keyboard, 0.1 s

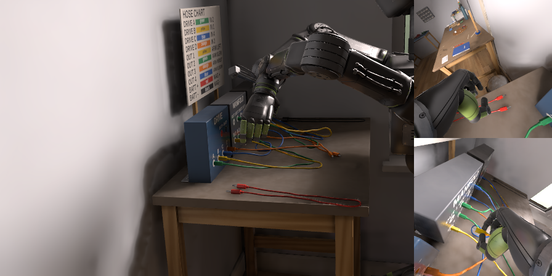R 142 399 1629, -21 98 3, 36 5 93, 0, tips 18 35 106, 19 56 108, 7 45 63, -10 42 56, -22 41 51. L 77 366 1291, -23 97 8, 31 -1 95, 9, tips 18 -30 106, 18 -65 108, 7 -43 74, -10 -40 66, -22 -39 59. Base. Camera 504, -2 26 97, 100 7 0

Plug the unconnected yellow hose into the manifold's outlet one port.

-
